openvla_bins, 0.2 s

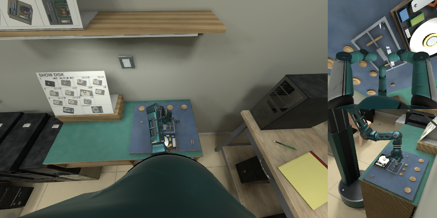R 6 113 849, 0 59 81, -85 42 -30, 29, tips 0 -23 137, 20 11 136, -20 12 137. Base. Head 7 54. Camera 1673, 0 -59 -81

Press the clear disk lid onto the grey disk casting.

127 127 130 128 126 127 51 128 128 128 128 128 128 128 128 128 128 128 128 128 128
